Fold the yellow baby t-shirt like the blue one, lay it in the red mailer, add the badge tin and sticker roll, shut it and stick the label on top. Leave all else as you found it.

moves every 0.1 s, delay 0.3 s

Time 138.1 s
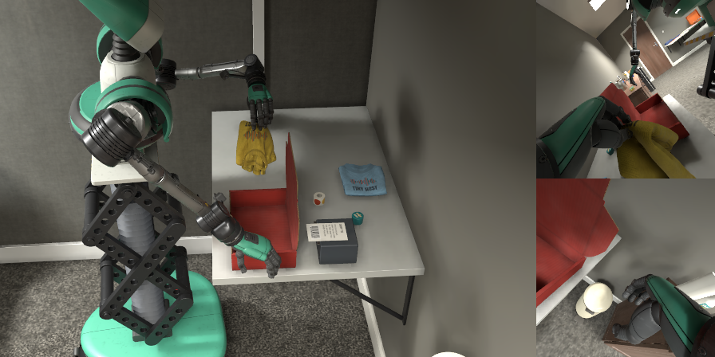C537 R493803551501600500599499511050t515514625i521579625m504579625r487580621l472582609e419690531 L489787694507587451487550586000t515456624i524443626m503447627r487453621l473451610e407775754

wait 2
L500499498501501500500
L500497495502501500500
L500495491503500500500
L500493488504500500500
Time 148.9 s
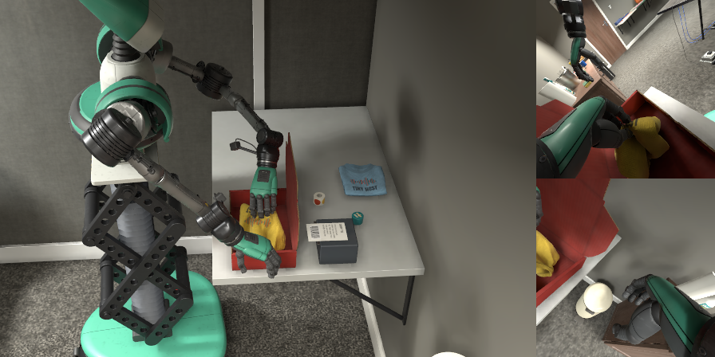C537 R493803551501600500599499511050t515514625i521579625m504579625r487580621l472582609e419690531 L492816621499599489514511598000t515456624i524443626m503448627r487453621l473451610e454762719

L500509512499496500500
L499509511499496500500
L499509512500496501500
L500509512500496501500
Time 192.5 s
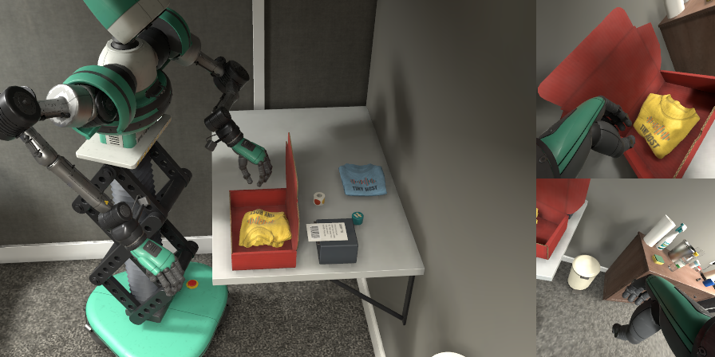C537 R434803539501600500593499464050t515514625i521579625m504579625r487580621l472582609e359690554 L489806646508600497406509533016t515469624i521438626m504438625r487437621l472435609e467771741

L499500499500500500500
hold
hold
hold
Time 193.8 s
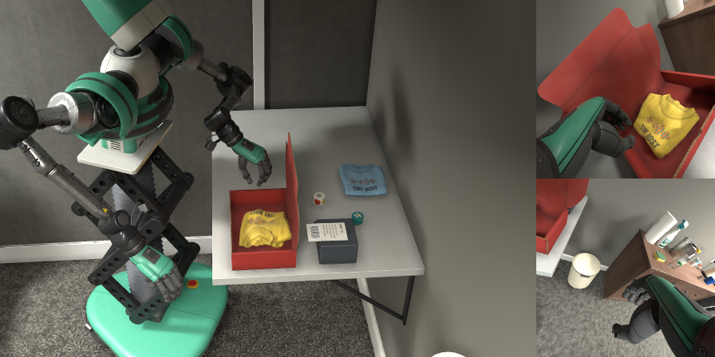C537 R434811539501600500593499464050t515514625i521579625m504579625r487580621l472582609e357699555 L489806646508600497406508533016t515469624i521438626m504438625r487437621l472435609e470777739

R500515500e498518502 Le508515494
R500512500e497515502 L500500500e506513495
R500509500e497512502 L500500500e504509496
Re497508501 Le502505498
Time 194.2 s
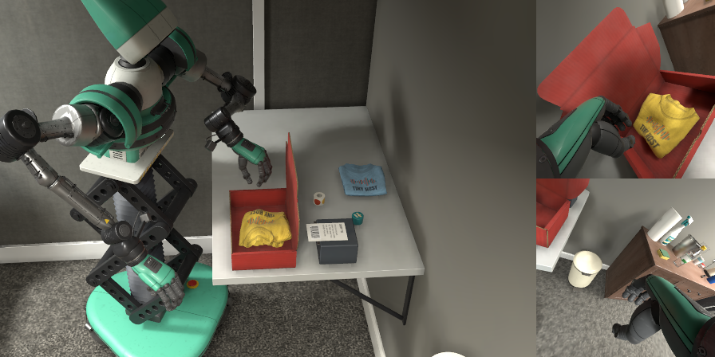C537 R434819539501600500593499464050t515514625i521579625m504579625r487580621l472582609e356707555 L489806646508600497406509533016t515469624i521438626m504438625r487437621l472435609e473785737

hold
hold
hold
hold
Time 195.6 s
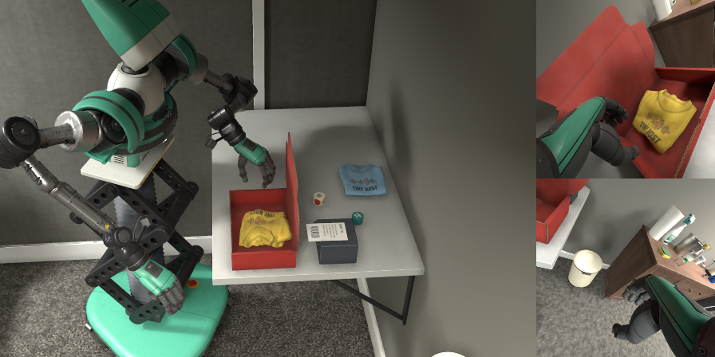C537 R434821539501600500593499464050t515514625i521579625m504579625r487580621l472582609e355711556 L490809650506600498411506545054t515488624i521418626m504418625r487418621l473417609e472785746

L503508527501515502500
L503507530501514502500
L503507533501513502500
L503507539501512501500
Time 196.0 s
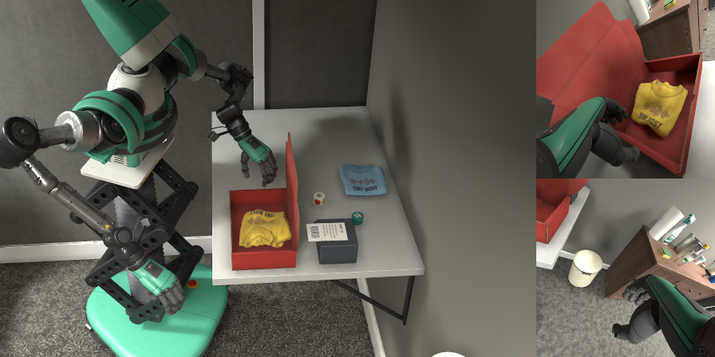C537 R434821539501600500593499464050t515514625i521579625m504579625r487580621l472582609e355711556 L490812657502600499420503560056t515489624i521418626m504418625r487417621l473415610e469780757

L503508544500511501500
L504507548500510500500
L506506548500510500500
L509504543499509500500
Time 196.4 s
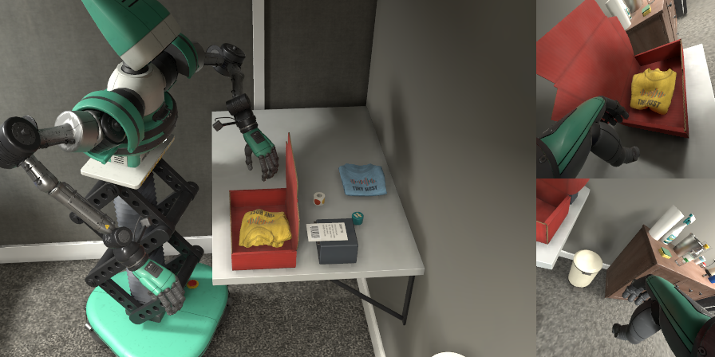C537 R434821539501600500593499464050t515514625i521579625m504579625r487580621l472582609e355711556 L491815671500600500433500574056t515489624i521418626m504418625r487417621l473415610e461768773

L514502537499506500500
R500500500 L523501534498502499500
L531501531497500499500
L539501527497498498500
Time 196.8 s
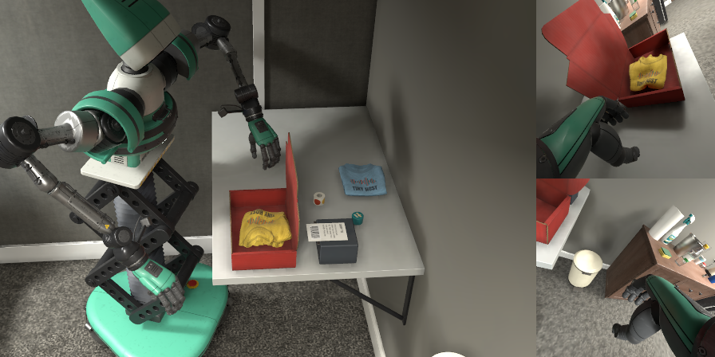C537 R434821539501600500593499464050t515514625i521579625m504579625r487580621l472582609e355711556 L493817690501600500444500583056t515489624i521418626m504418625r487417621l473415610e449749786

L542501521497498498500
L542500512497498498500
L541501504497498498500
L540501496498498498500
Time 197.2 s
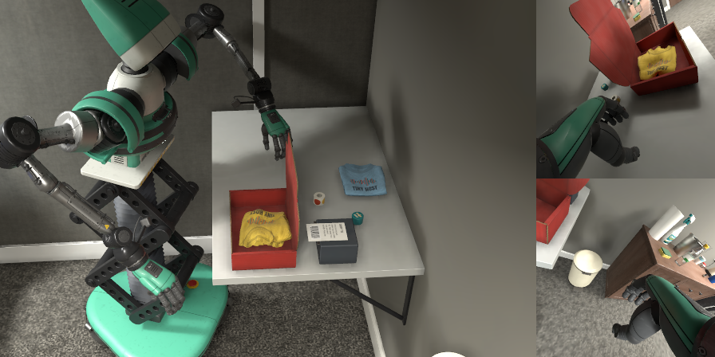C537 R434821539501600500593499464050t515514625i521579625m504579625r487580621l472582609e355711556 L505817703502600496445504583056t515489624i521418626m504418625r487417621l473415610e445741788

L539501491498498498500
L536502486498498498500
L533502484499498498500e522522483
L529501482499498498500
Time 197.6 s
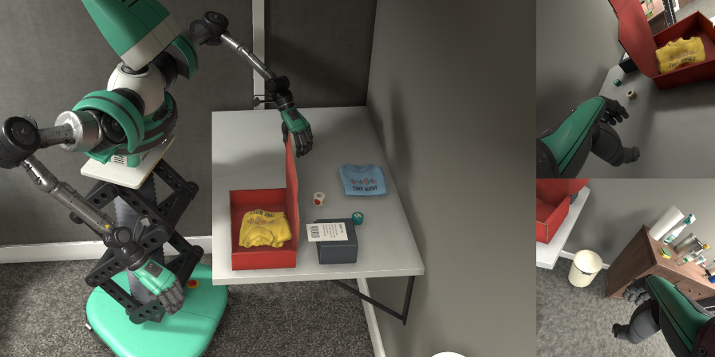C537 R434821539501600500593499464050t515514625i521579625m504579625r487580621l472582609e355711556 L524817705505600492443509581056t515489624i521418626m504418625r487417621l473415610e452752784

L524501483499499498500
L518501485
L513500489499499499500
L507500494
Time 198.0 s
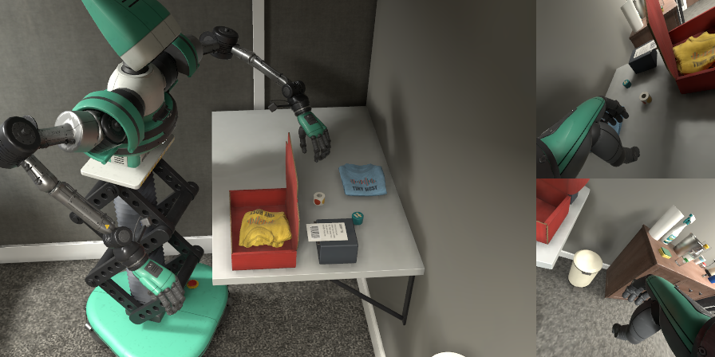C537 R434821539501600500593499464050t515514625i521579625m504579625r487580621l472582609e355711556 L537818698507599490441512580056t515489624i521418626m504418625r487417621l473415610e460760778

L502500498
hold
hold
L502500496
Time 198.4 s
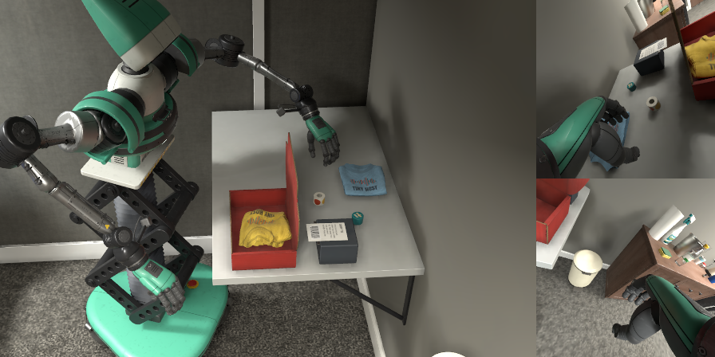C537 R434821539501600500593499464050t515514625i521579625m504579625r487580621l472582609e355711556 L542819694508599489440514579056t515489624i521418626m504418625r487417621l473415610e463763775

L506501491
L510502485
L512502480
L515503475
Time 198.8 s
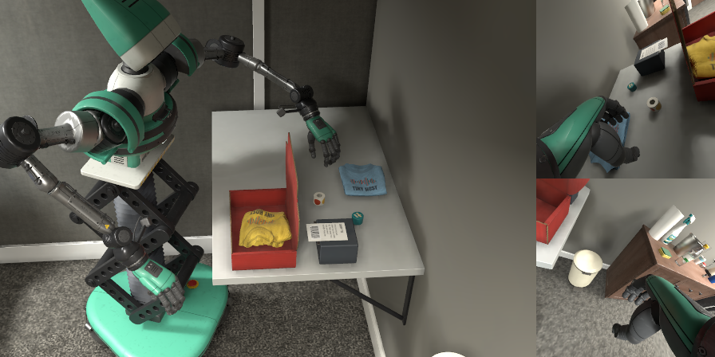C537 R434821539501600500593499464050t515514625i521579625m504579625r487580621l472582609e355711556 L543819693508599489440514579056t515489624i521418626m504418625r487417621l473415610e464764773

L517503472
L517504471500500499500
L517504471
L517504470
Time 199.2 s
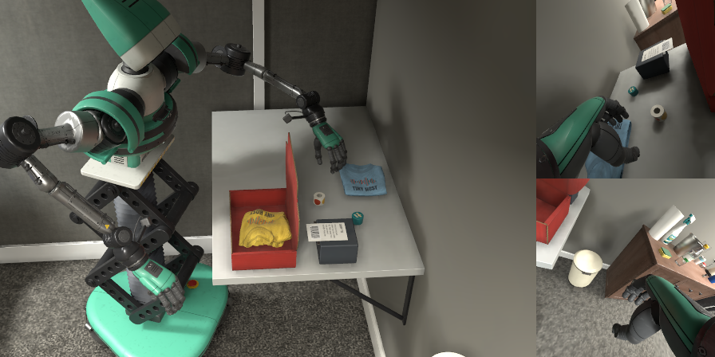C537 R434821539501600500593499464050t515514625i521579625m504579625r487580621l472582609e355711556 L549820683508599489440514579056t515489624i521418626m504418625r487417621l473415610e470769765

L516505470
L516505470
L516505470
L516505470500500499500
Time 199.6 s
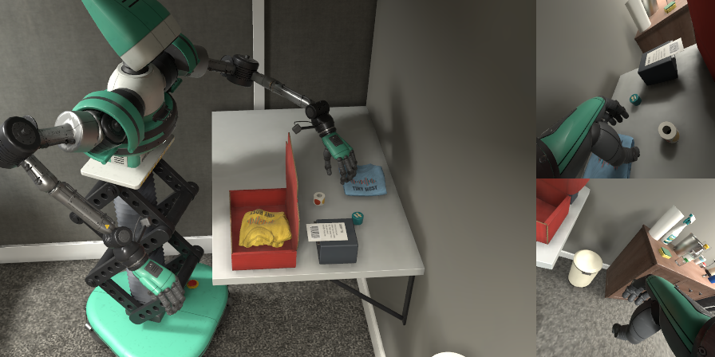C537 R434821539501600500593499464050t515514625i521579625m504579625r487580621l472582609e355711556 L556822671508599489440514579056t515489624i521418626m504418625r487417621l473415610e477773753

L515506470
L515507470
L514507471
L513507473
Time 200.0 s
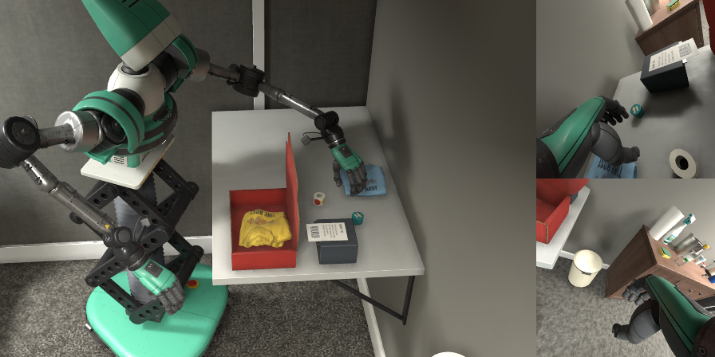C537 R434821539501600500593499464050t515514625i521579625m504579625r487580621l472582609e355711556 L562824660508599489440514579056t515489624i521418626m504418625r487417621l473415610e481774742

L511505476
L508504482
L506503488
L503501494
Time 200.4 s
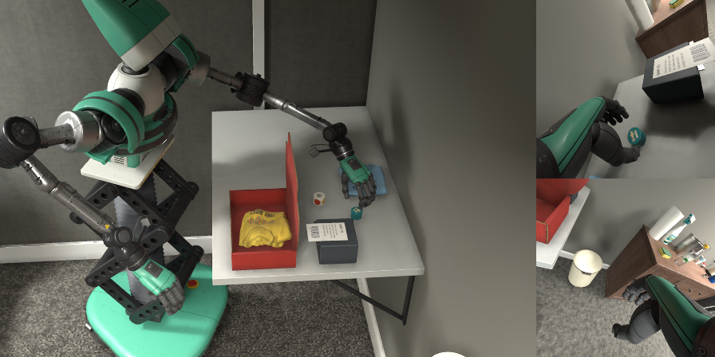C537 R434821539501600500593499464050t515514625i521579625m504579625r487580621l472582609e355711556 L568828648508599489441514579056t515489624i521418626m504418625r487417621l473415610e485774724

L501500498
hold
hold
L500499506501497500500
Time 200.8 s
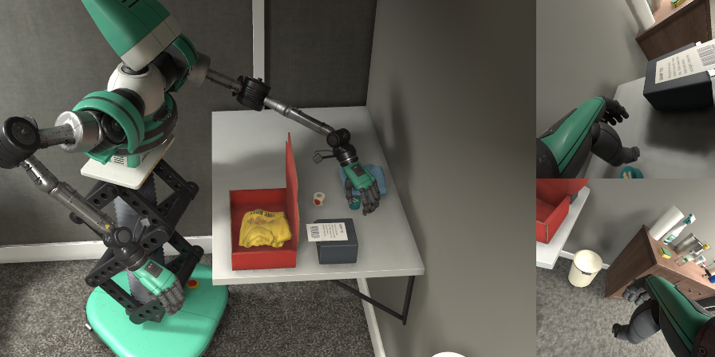C537 R434821539501600500593499464050t515514625i521579625m504579625r487580621l472582609e355711556 L569828644508599489440514579056t515489624i521418626m504418625r487417621l473415610e486773719

L500499511501493500500e501498515
L500499517501489501500
L500498521501487501500
L499499522501485501500
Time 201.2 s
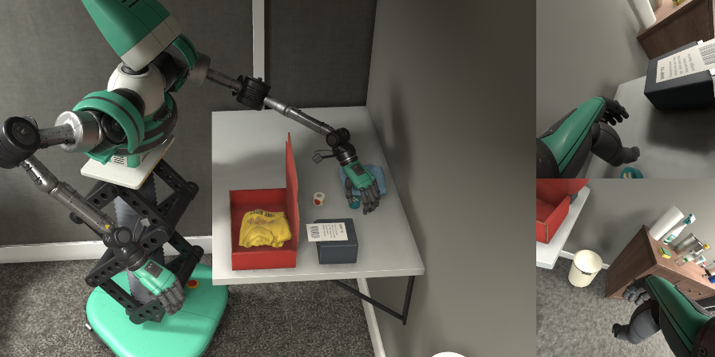C537 R434821539501600500593499464050t515514625i521579625m504579625r487580621l472582609e355711556 L570828646509599490437513576056t515489624i521418626m504418625r487417621l473415610e486773722

L499500521501485501500
L499502520501485502500
L500502518501486502500
L500503514501488501500
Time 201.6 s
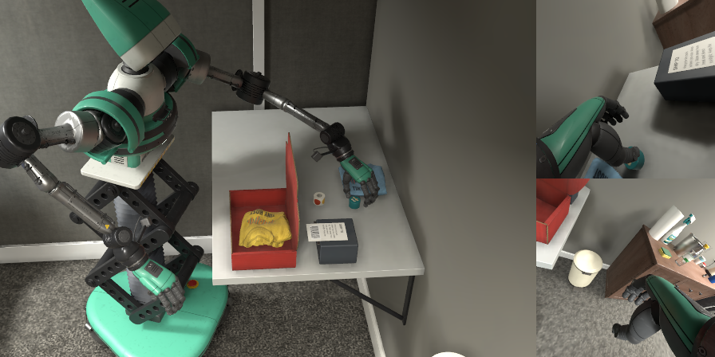C537 R434821539501600500593499464050t515514625i521579625m504579625r487580621l472582609e355711556 L569828655509599493423512563056t515489624i521418626m504418625r487417621l473415610e485773730

L500504511501491501500
L500503506500494501500
L500500502500498500500
hold
